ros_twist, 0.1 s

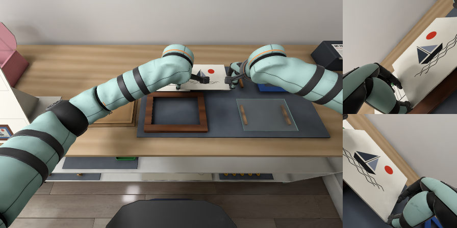R 579 -214 823, 2 0 -100, 100 0 2, 17, tips 13 19 105, 13 60 105, 5 37 62. L 579 -26 825, 2 -1 -100, -100 -1 -2, 16, tips 11 -20 104, 12 -61 105, 6 -36 61. Base. Head 0 46. Camera 194 -1 1256, 51 0 -86, 0 -100 0

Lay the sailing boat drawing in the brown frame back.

right_twist: {linear: {x: -0.065, y: 0.215, z: -0.002}, angular: {x: 0.00, y: 0.00, z: 0.00}}
right_gripper: {position: 0.016}
right_thumb: {thumb_x: 0.000, thumb_y: 0.000, thumb_z: 0.000}
right_index: {index_x: 0.000, index_y: 0.000, index_z: 0.000}
right_middle: {middle_x: 0.000, middle_y: 0.000, middle_z: 0.000}
left_twist: {linear: {x: -0.068, y: 0.214, z: 0.003}, angular: {x: 0.02, y: 0.05, z: 0.00}}
left_gripper: {position: 0.016}
left_thumb: {thumb_x: 0.000, thumb_y: 0.000, thumb_z: 0.000}
left_index: {index_x: 0.000, index_y: 0.000, index_z: 0.000}
left_middle: {middle_x: 0.000, middle_y: 0.000, middle_z: 0.000}
cmd_vel: {linear: {x: 0.000, y: 0.000}, angular: {z: 0.00}}
head: {pan: 0.00, tilt: 0.00}
